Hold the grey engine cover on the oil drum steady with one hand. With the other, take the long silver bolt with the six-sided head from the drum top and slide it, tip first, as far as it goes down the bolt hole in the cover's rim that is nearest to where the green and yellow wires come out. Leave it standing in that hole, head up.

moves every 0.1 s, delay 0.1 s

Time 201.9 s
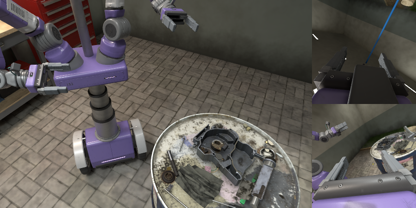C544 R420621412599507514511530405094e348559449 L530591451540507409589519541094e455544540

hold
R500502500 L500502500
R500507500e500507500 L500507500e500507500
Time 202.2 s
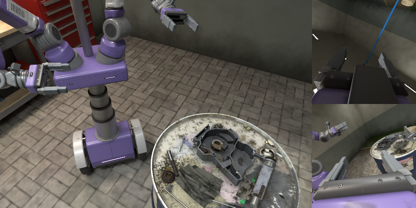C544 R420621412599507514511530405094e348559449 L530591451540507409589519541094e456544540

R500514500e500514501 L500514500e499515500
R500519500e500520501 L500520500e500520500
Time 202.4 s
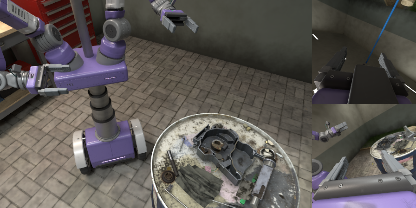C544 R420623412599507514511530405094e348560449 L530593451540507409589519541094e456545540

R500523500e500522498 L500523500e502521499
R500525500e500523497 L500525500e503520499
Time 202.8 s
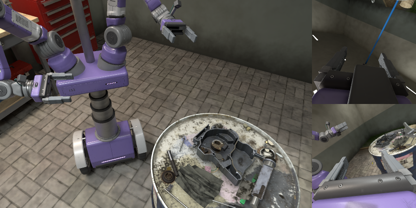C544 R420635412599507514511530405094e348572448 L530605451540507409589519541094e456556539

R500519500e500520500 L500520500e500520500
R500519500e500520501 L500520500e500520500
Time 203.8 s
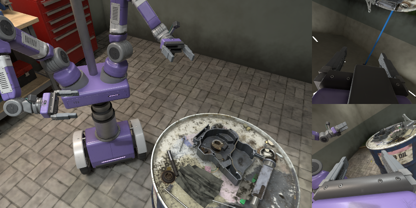C544 R420655412599507514511530405094e348593449 L530626451540507409589519541094e456578540

hold
R500500500
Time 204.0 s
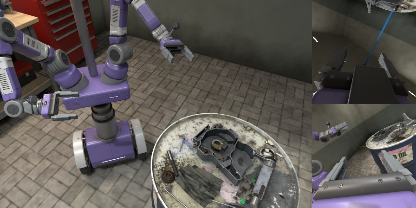C544 R420656412599507514511530405094e348594449 L530626452540507409589519541094e455579540

hold
hold
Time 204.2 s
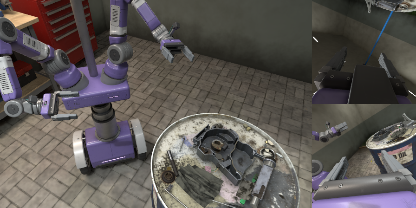C544 R420656412599507514511530405094e348594449 L530626451540507409589519541094e455579540

R514501498499501501484 L502508492503503500489
R531502495498502502469 L503517483506506499478
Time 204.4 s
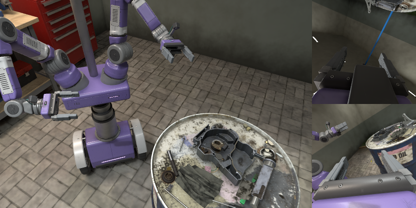C544 R422656411599507513510530405094e349594449 L530627450539508408590518540094e457579539

R548503492497503504500 L506527474509510498500
R557503490496504505461 L506533468512513498467
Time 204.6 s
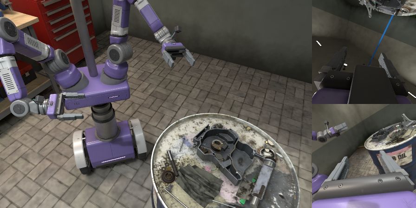C544 R432656410599510511508528404071e352594447 L531633445532514406593514534085e464579535

R560503489496505505500 L505536467514515497500
R561504489495506505475 L505537468514516497479
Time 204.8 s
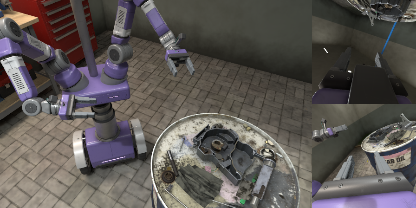C544 R445657407599514508504525403047e358594445 L532641437522523405597509524061e473581530

R561505489494506506500 L505537469515516497500
R561506489494506506483 L505538470516516497489
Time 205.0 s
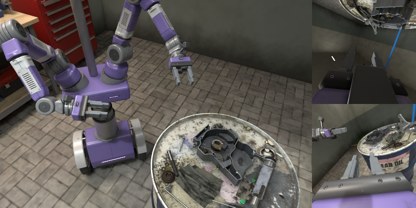C544 R459658405598519503499521402032e365595444 L533649430511534406599504513050e482583524

R561507488494507506500 L504538471516517497500
R561509488494507507482 L503539472516517497489
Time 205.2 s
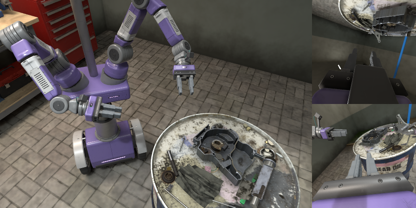C544 R472660402597523497493517402016e373597442 L534657424499545411600501500039e490587518

R560511488494507507500 L502540473515516497500
R559513488494507507500e546515499 L502541475515515497500
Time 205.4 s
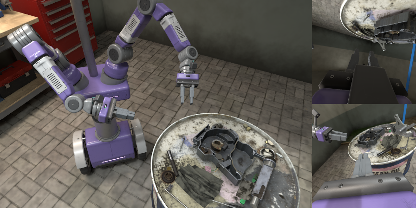C544 R482661400596527493489513401000e377598441 L534664419492552415600500490028e493589514

R558517487494507507500 L501541476514515497500
R556520488494507506500 L500541478512513497500
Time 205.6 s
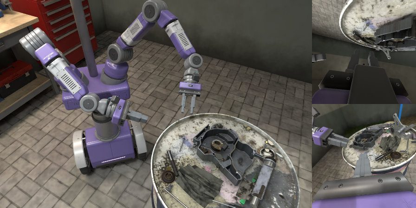C544 R495665398594532487484508402000e387602440 L534673413484562423598500479028e499595506

R548522489495506505500 L499538482509509498500
R538522491496504504500 L498531486505505499500
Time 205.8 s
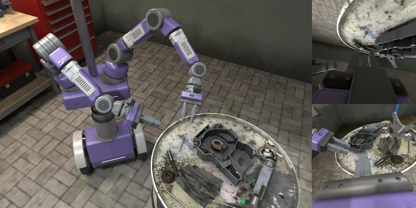C544 R509671394591536481478503402000e401610440 L534684408477569432595500469028e505604495

R526520494 L498523491502503499500
R516517496 L499516494
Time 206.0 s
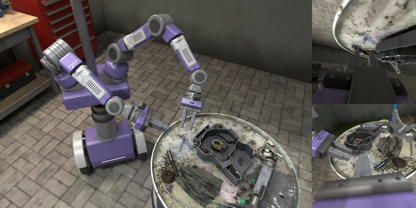C544 R515675393590538479477501403000e407615439 L534690405476571434594500466028e506607491

R507510497499501500500 L499508496
hold
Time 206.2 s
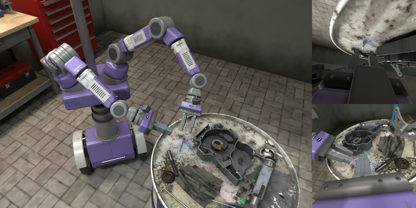C544 R517678393590538479477500403000e409617439 L534691404476571434594500466028e507608491

L500500501
hold
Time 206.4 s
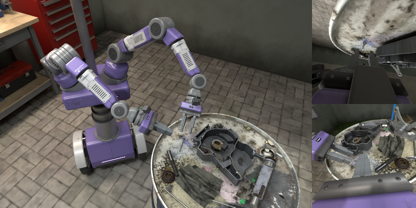C544 R517678393590537478476500403000e409618439 L534692404476571433594500466028e507608490

hold
hold
L497510496500500500496
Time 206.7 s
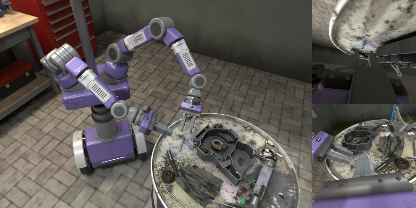C544 R517678393590537478476500403000e409618439 L534692404476571433594500466028e507608490

L495519492
L496519491
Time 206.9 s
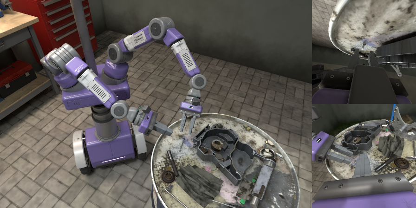C544 R517678393590537478476500403000e409618439 L533695403476571434594500466028e508611489

L498514493
L498508496
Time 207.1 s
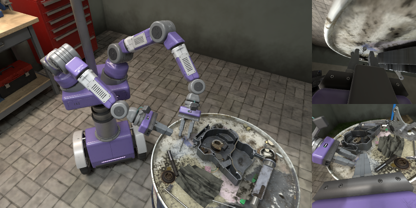C544 R517678392590537478476500403000e409618439 L532698401476571434594500466024e509613487

L499505498
L500502499
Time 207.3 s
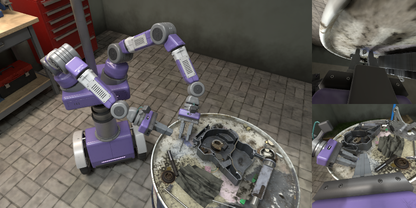C544 R517678393590537478476500403000e409618439 L532700401476571433594500466024e509613487

R501500500 L500502499
L500502499500500500476
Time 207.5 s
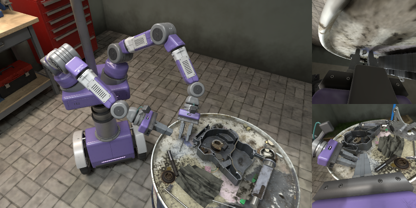C544 R517678393590537478476500403000e409618439 L532700401476571433594500466024e509613487

hold
hold
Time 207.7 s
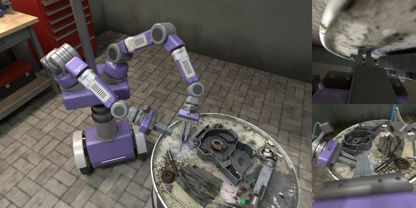C544 R517678393590537478476500403000e409618439 L532700401476571433594500466011e509613487

hold
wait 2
R503500500 L500492502500504495500
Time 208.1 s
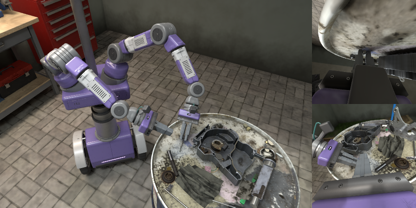C544 R517678393590537478476500403000e409618439 L532700401476570433594500466011e509613487

R506499500 L500482504499510489500
R509497501 L502471503498517483500
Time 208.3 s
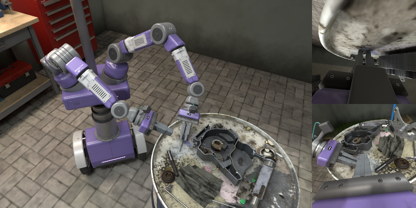C544 R518678392590537478476500403000e410618439 L532697401477571434592495462011e507610488

R512497502 L506467500498524478500
R514498503 L512467493498528473500
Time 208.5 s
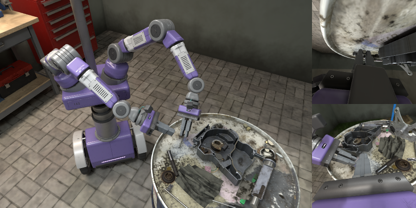C544 R520677393590537478476500403000e411620440 L532691402478574436584481449011e505607489

R516498503 L518470488498530470500
R517498503 L521473484497532469500
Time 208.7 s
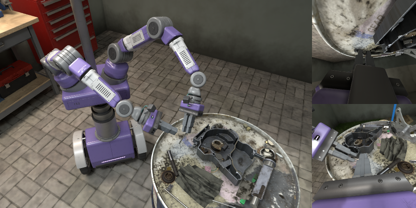C544 R523677393590537478476500403000e412620440 L535685400479576439570468436011e504607488

R517499504 L523477481497532470500
R516500503 L525480479497531470500
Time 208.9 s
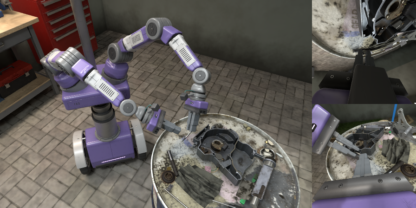C544 R526676394590537478476500403000e414623440 L539679397483579442543453423011e504608486

R516501504 L525482478497531469500
R516502504 L524485477497532469500
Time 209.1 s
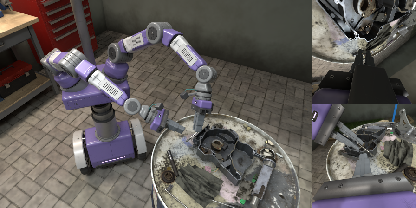C544 R531676395590537478476500403000e418626442 L546674391489582443503443418011e505614480

R516503504 L523487477497532469500
R515505503 L523490478496531469500
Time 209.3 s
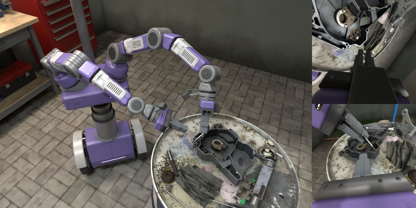C544 R534676396590537478476500403000e420627442 L550671388493582444478444420011e505617477

R515506504 L522492478496531469500
R515507503 L519495481497531469500
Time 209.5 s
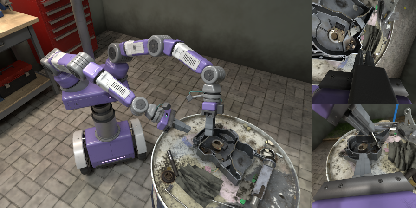C544 R538678397590537478476500403000e424632445 L556669381500581442440453435011e506628470

R515508502 L514499483497531470500
R512508502 L509501488497528473500
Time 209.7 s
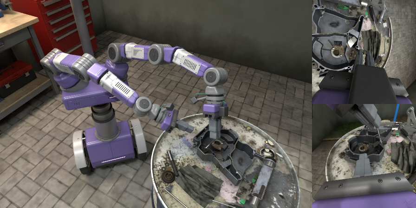C544 R540679397590537478476500403000e426633446 L559668378503580440422464448011e506632468

R509508502 L504504494497523477500
R506513501 L498504499498518482500
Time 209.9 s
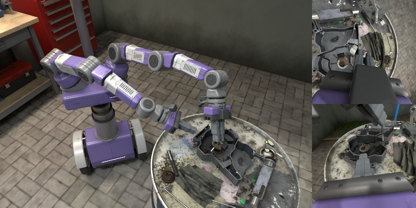C544 R544682398590538478476500403000e430639448 L561669375507577436405485472011e507632468

R504519501 L494506502499513488500
R503519499 L496505501500507494500
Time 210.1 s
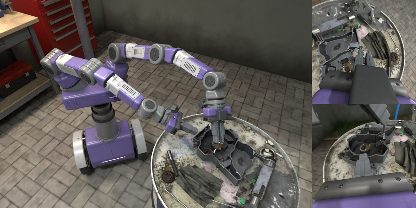C544 R545684398590537478476500403000e430641448 L560670375508575435402495482011e507629470

R502514499 L499502501500502498500
R500508500
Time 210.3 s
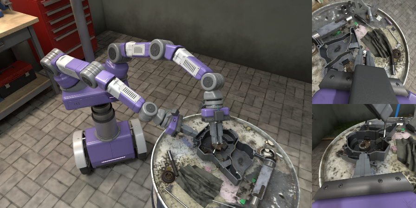C544 R545689398590537478476500403000e431645448 L560671375508575434401500488011e507626472

R499507501 L500499500
R499507501
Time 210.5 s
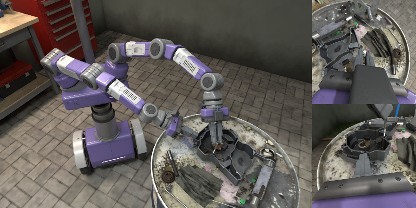C544 R546689398590537478476500403000e431646448 L559671376508574434401500488011e507626473

hold
R499507501
